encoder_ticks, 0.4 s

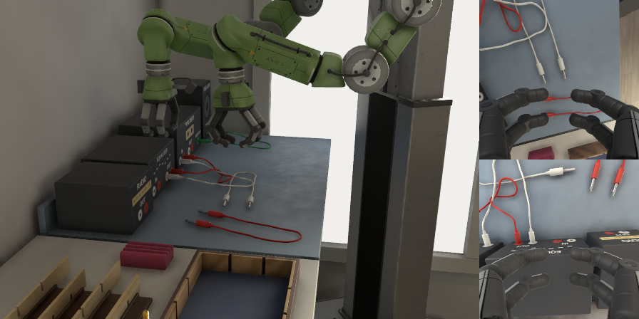R joints -20 9 31 64 132 132 92, 520 -36 159, 0 0 -100, 50 87 0, 26, tips 19 -21 131, 18 21 131, -18 21 131, -18 -21 130. L joints -24 -22 41 90 115 152 98, 363 82 154, -7 7 -100, -74 66 10, 26, tips 18 21 130, 18 -21 131, -18 -21 131, -18 22 131. Torso joints 816. Base. Camera 750 1315 546, -29 -91 -31, -95 30 1
1816,2151,2406,2775,3546,3547,3094,26,19,-21,131,18,21,131,-18,21,131,-18,-21,130,1779,1795,2518,3071,3355,3774,3163,26,18,21,130,18,-21,131,-18,-21,131,-18,22,131,816,0,0,2048

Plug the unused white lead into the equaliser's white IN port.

1816,2152,2405,2774,3547,3546,3094,25,19,-21,131,18,21,131,-18,21,131,-18,-21,130,1759,1853,2399,3102,3442,3678,3308,26,18,21,130,18,-21,131,-18,-22,131,-18,21,131,816,0,0,2048
